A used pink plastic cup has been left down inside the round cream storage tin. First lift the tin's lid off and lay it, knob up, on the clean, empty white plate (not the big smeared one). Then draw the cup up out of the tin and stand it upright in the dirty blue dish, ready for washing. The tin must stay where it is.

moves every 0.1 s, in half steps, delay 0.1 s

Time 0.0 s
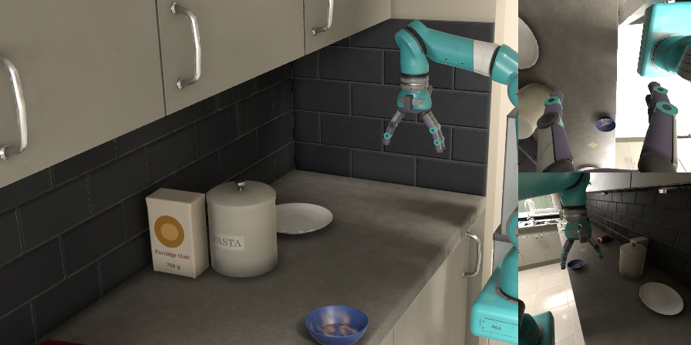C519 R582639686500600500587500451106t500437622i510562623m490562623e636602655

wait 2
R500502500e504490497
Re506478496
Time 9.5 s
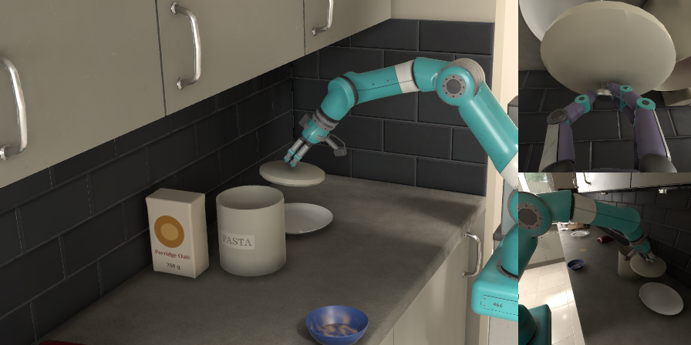C519 R515661724446579529453500412014t500482622i510510623m490511623e602604675

R492590567500520500500
R494586562502516501500
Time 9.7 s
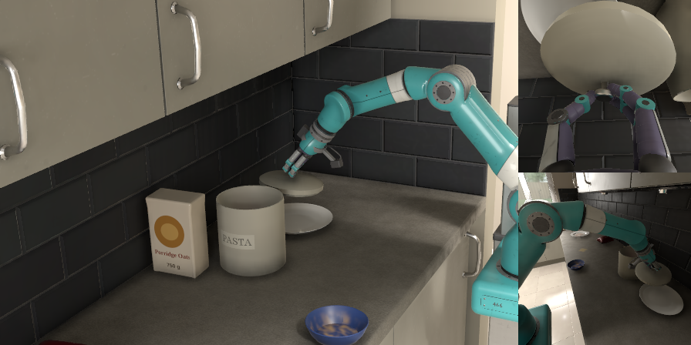C519 R515671731448579532447499415014t500482622i510510623m490511623e598608679

R500580555502512501500
R506568543502508501500
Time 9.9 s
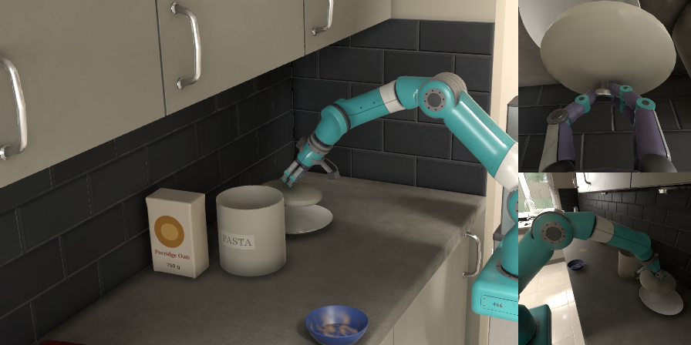C519 R514680737449579535443500418014t500482622i510510623m490511623e595613683

R508554533500506500500
R508536520
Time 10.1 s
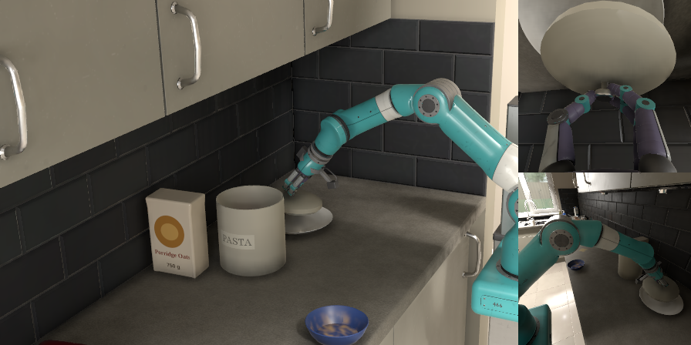C519 R516687742450579536441500419014t500482622i510510623m490511623e593616685

R505520512
R504508506
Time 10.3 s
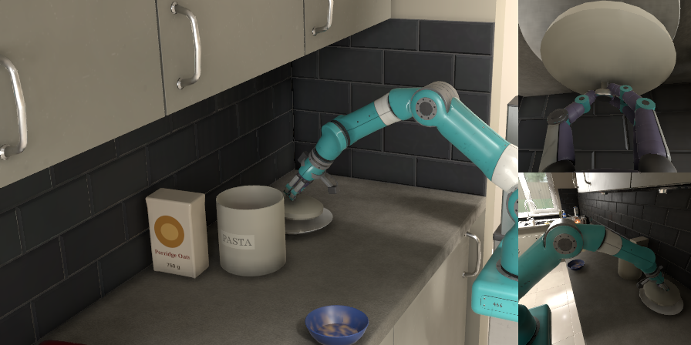C519 R516688742450579536441500419014t500482622i510510623m490511623e593617686

hold
hold
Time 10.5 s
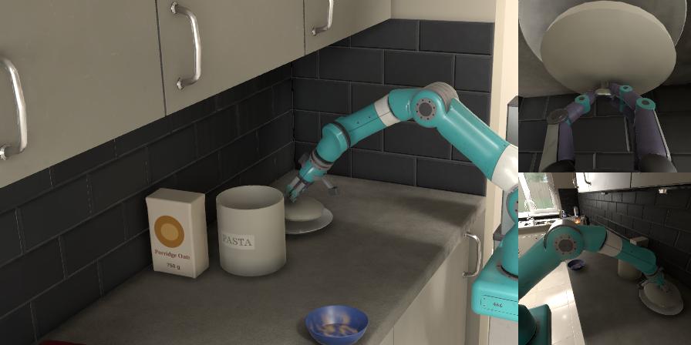C519 R516688743450579536441500419014t500482622i510510623m490511623e593617687

hold
R499504497502500496500
R497510496504500493500
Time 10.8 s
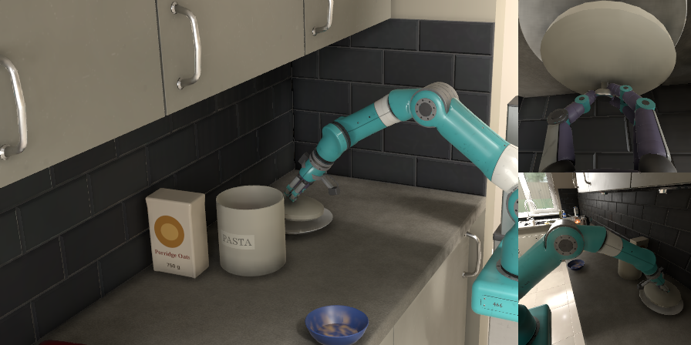C519 R516689743452580537441501419014t500482622i510510623m490511623e593618687

R496518498504500487500
R496524498506500483500
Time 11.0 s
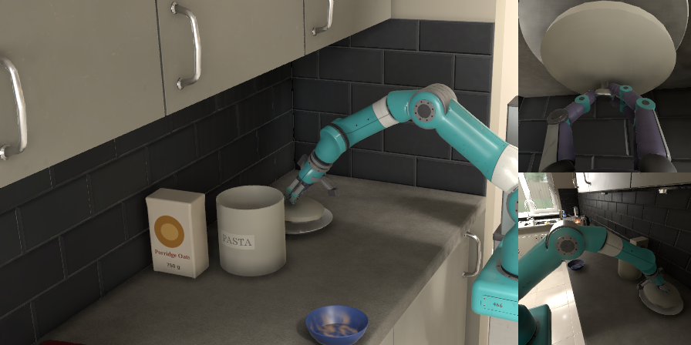C519 R516690742454581537441504419014t500482622i510510623m490511623e591619686

R496524498505500485500
R496520498503500490500
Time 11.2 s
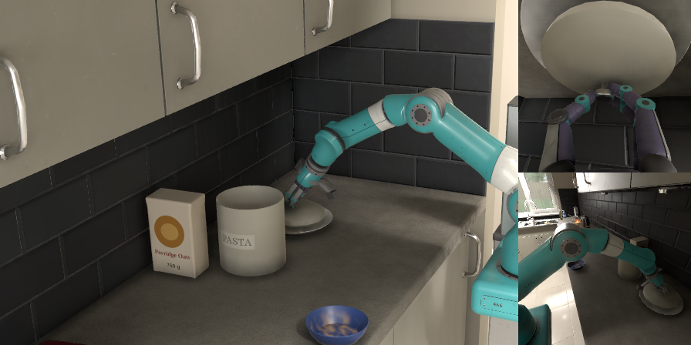C519 R515693742459583539442509419014t500482622i510510623m490511623e589621686

R500512500
R500508500501500498500
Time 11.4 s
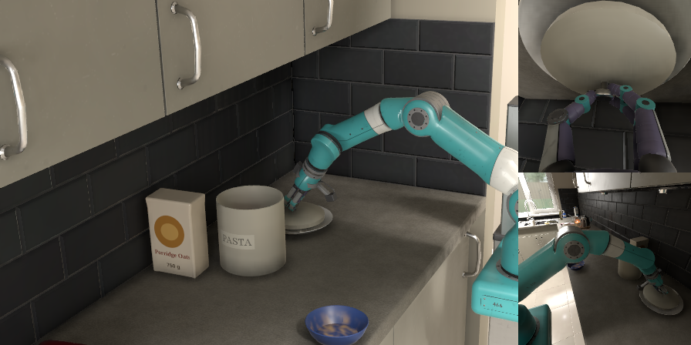C519 R515695742461583539442511419014t500482622i510510623m490511623e588623686

hold
hold
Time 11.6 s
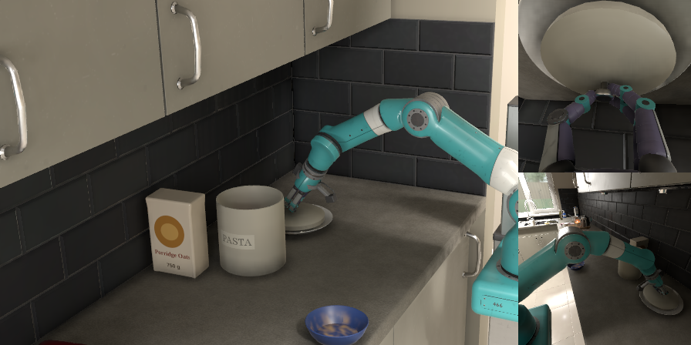C519 R515695742461583540442511419014t500482622i510510623m490511623e588623686

hold
Rt500509497i500493497m500494498
R500498500t500499500i500499500m500499500
R500496500t500498500i500502500m500501500
R500494500t500498500i500503500m500503500
